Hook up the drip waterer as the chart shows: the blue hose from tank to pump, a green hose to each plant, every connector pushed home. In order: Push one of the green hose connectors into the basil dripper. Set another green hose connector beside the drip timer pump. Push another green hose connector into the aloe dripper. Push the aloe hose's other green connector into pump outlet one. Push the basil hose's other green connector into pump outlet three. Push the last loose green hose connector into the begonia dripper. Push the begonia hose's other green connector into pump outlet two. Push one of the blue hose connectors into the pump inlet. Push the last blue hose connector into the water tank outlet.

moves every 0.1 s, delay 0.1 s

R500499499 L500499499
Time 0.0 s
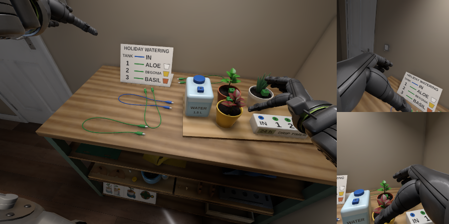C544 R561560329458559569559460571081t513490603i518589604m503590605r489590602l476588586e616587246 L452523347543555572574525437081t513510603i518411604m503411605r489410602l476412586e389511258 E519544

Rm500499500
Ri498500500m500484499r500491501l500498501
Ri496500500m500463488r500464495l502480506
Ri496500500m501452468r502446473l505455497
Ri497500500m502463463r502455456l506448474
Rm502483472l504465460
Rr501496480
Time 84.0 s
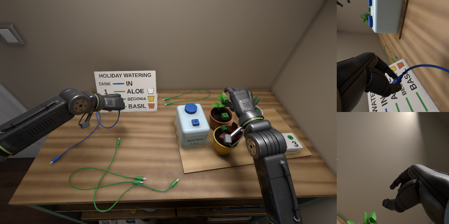C548 R552588351494553585479416551015t512520605i513558605m505537562r492534556l482533550e578625242 L450619365491577563401495491003t513472604i513450606m506463554r492464549l482466544e391579275 E499548

L527530496487522499500m500500502r500501502
L526531496487522499500t501491498i501508498
L526532497487522499500t501486496i502512496m499500500r499500500
L526533497488520500500t502483494i503515494m500500498r499499498l500500498
L524533498490517500500t501486495i502515495
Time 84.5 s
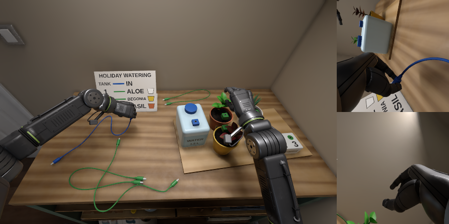C548 R552588351494553585479416551015t512520605i513558605m505537562r492534556l482533550e578625242 L461632364508587548402497522002t513471604i513449606m505463557r492465551l482466546e402585285 E499548

L521531499494511500500t501489496i502512496m500500498r500499498
L517527499497506500500t501490497m500500498r500499498l500499499
L511519499t501491497i502511497m500499498l500499499
L506512498i501510497
L502509499t500494498i500507498m500500501
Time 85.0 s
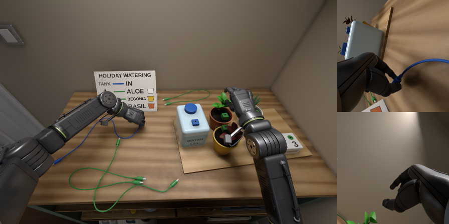C548 R552588351494553585479416551015t512520605i513558605m505537562r492534556l482533550e577625241 L469644363516591538407500537002t513471604i513449606m505463554r491464548l482465544e414589291 E499548

L501508499t500495498i500506498m500501502r500501501l500501501e504500503
Lt500495499m500501503r500501502l500501502
L500503499t501496499i501504499m500500501l500500501
Lt500499500i500501500m500499499r500499499l500499500
Lt501500500i500499500m500500498r500500499l500499499
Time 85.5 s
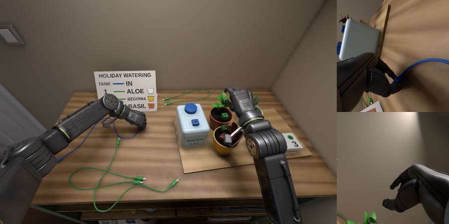C548 R552588351494553585479416551015t512520605i513558605m505537562r492534556l482533550e577625242 L469648363515591538407500537003t513472605i513450606m506463555r491465549l482466545e415590291 E499548

Lt500501500i500499500m500500499r500500499
Lt500502500i500498500r500500499
Lt500503500i500497500
Lt500506500i499494500m500500501r500500501l500501501
Li500494499m500500503r500501504l501501503
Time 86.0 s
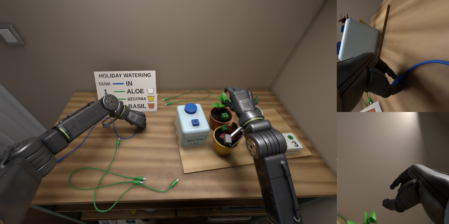C548 R552588351494553585479416551015t512520605i513558605m505537562r492534556l482533550e577625242 L469648363515591538407500537007t513474605i513447606m506463554r491464548l481465544e415590291 E499548

Lr500501503l501502504
Lr500502503l501501504
Li499500500m500500505r500502503l500500502
Li500501500l500500501
L500497499i500501500m500500504r500500502l500500501
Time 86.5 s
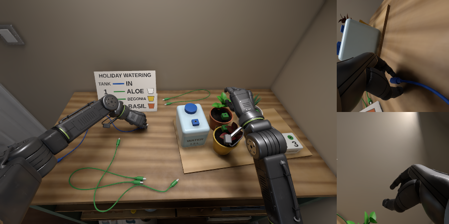C548 R552588351494553585479416551015t512520605i513558605m505537562r492534556l482533550e577625242 L469648363515591538407500537015t513479605i513441605m506463558r492467552l482466548e415590291 E499548

L500491499
L500482499m500500501r500499501l500500501
L500469499r500500501
L500458499r500500501
L500450499r500500501
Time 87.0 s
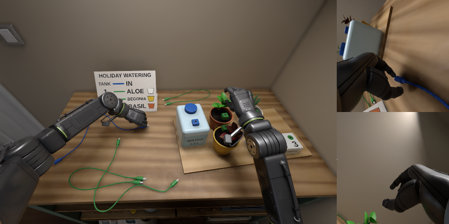C548 R552588351494553585479416551015t512520605i513558605m505537562r492534556l482533550e577625242 L469643363515591538407500537014t513479605i513442605m506463562r492467554l482466549e413588291 E499548

L500451498
L500464499
hold
L500492499
hold
